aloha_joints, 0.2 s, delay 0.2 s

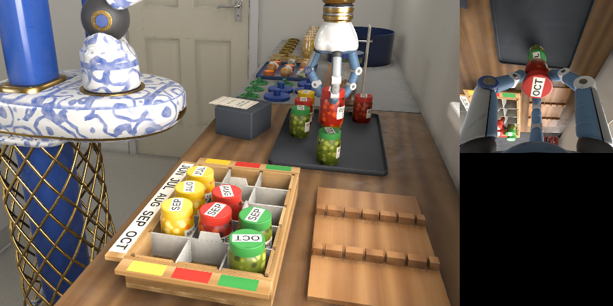R joints -18 43 -38 81 29 64 -1, 598 -50 168, 2 1 -100, 92 -40 1, 42, tips 0 -28 146, 26 16 146, -25 15 146. Torso joints 581. Base. Camera 612 -1012 427, -22 89 -39, 97 24 0
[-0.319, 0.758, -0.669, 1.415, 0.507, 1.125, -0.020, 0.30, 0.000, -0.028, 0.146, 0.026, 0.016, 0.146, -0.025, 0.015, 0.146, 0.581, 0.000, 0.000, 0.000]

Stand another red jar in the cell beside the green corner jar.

[-0.149, 0.726, -0.682, 1.474, 0.500, 1.105, -0.219, 0.19, 0.000, -0.012, 0.139, 0.005, 0.006, 0.137, -0.004, 0.004, 0.136, 0.581, 0.000, 0.000, 0.000]
